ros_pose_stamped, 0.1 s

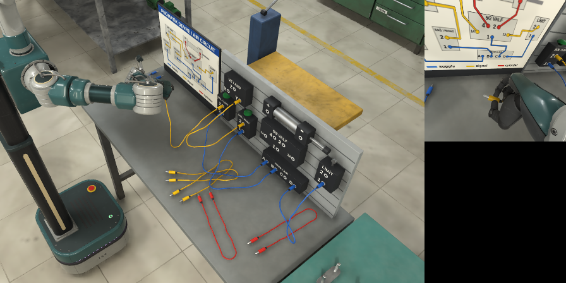R 523 -105 96, 18 38 -90, 87 -48 -3, 0, tips 18 35 106, 20 56 108, 6 45 62, -10 43 56, -22 42 51. Base. Camera -133 -1315 1277, 41 53 -74, 79 -61 0
pose: {position: {x: 0.5226, y: -0.1054, z: 0.0964}, orientation: {x: -0.842, y: -0.493, z: -0.181, w: 0.122}}
gripper: {position: 0.0003}
thumb: {thumb_x: 0.0177, thumb_y: 0.0353, thumb_z: 0.1061}
index: {index_x: 0.0197, index_y: 0.0559, index_z: 0.1081}
middle: {middle_x: 0.0065, middle_y: 0.0453, middle_z: 0.0622}
ring: {ring_x: -0.0104, ring_y: 0.0429, ring_z: 0.0556}
little: {little_x: -0.0219, little_y: 0.0420, little_z: 0.0506}
base: {forward: 0.0000, left: 0.0000, turn_left: 0.000}

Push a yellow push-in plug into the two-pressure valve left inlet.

pose: {position: {x: 0.5260, y: -0.1548, z: 0.1221}, orientation: {x: -0.882, y: -0.419, z: -0.186, w: 0.107}}
gripper: {position: 0.0000}
thumb: {thumb_x: 0.0198, thumb_y: 0.0542, thumb_z: 0.0941}
index: {index_x: 0.0229, index_y: 0.0380, index_z: 0.0951}
middle: {middle_x: 0.0065, middle_y: 0.0446, middle_z: 0.0624}
ring: {ring_x: -0.0106, ring_y: 0.0432, ring_z: 0.0554}
little: {little_x: -0.0212, little_y: 0.0411, little_z: 0.0511}
base: {forward: 0.0000, left: 0.0001, turn_left: 0.000}
